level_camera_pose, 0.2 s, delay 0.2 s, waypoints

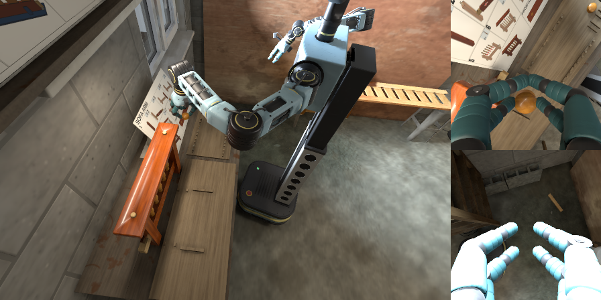R 340 721 1295, -42 89 16, 37 0 93, 19, tips 18 -18 131, 19 18 131, -19 17 131, -19 -17 131. L -143 635 679, -8 98 20, 90 -1 43, 0, tips 18 9 126, 19 -3 124, -19 -21 130, -19 21 130. Base. Camera 1742, 4 80 60, 100 -5 0
R585680574458589516537500593019t500500500i500500500m500500500r500500500 L464659420492598520590499543000t500500500i500500500m500500500r500500500 B500500500

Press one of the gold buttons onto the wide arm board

Rm500501500r500499500 L451652402497597524599499516000t500494497i500508495m500530486r500471486
